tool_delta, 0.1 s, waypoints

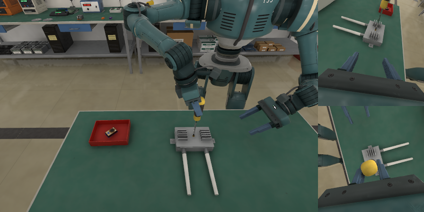R 132 394 403, 39 92 -4, -5 -2 -100, 33. L 343 488 408, -78 62 -6, -8 0 100, 70. Base. Camera 591, -1 69 73, 100 1 0

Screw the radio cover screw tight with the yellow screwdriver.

R503500494498500507467 L500500501500499500500
